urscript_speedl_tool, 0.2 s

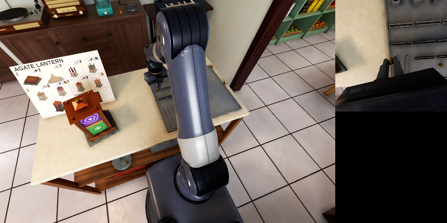R -57 614 553, 0 100 1, 85 -1 53, 15. Base. Camera 757, 0 84 55, 100 0 0

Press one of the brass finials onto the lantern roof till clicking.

speedl(in_tool([-0.012, -0.212, -0.101, 0.00, 0.00, 0.00]), a=5)
rq_move(254)
set_base([0.000, 0.000, 0.00])
